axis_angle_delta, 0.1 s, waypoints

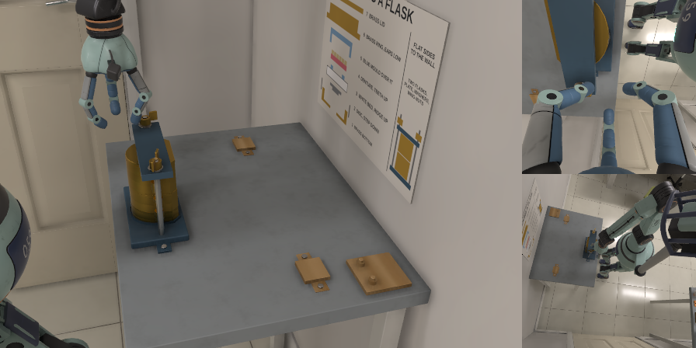R 243 133 174, 1 0 -100, -89 45 -1, 48, tips 0 -33 147, 27 16 147, -27 15 146. Base. Camera 245 -788 605, 24 82 -53, 96 -27 3

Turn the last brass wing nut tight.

position: 0.3 2.3 0.0; rotation: -0.21 0.26 0.94 1.5; gripper: 4.6; thumb: 0.0 0.2 0.1; index: 0.0 0.0 0.0; middle: 0.0 0.0 0.0
base: 0.0 0.0 0.0
